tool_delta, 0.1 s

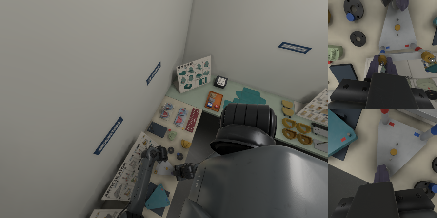R 74 976 -32, -40 91 -7, -15 0 99, 0. L -14 907 76, 1 100 1, -67 1 -74, 21. Base. Camera 1019, 0 88 48, 100 0 0

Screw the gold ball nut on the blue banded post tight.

R499499503500500500501 L501501500501500553479 B500500500
